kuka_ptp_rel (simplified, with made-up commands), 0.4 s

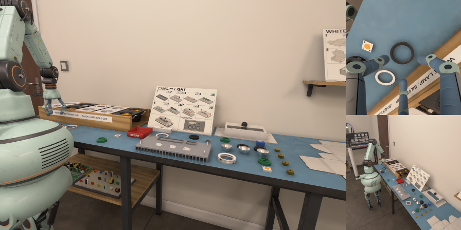R joints 61 27 119 14 31 9, 191 -373 889, 0 0 -100, 14 -99 0, 63, tips 0 -40 147, 34 20 147, -34 20 147. Torso joints 273. Base. Camera -854 478 1150, 28 -93 -22, -96 -29 3

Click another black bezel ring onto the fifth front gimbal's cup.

PTP_REL {A1 -0.26, A2 2.79, A3 0.71, A4 1.60, A5 -3.45, A6 -1.57}
GRIP(63.3)
